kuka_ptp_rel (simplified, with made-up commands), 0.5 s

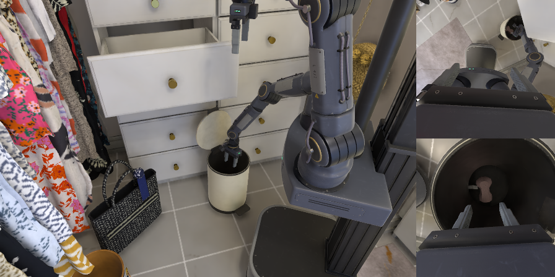R joints 44 110 15 35 -53 29 -68, 468 -366 363, 6 6 -100, 89 -46 2, 58. L joints -53 26 -8 69 -10 99 44, 373 -45 1196, 0 0 -100, 0 -100 0, 110. Torso joints 488. Camera 180 801 1493, 27 -74 -62, -94 -33 -2

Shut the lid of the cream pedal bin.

R: GRIP(78.2)
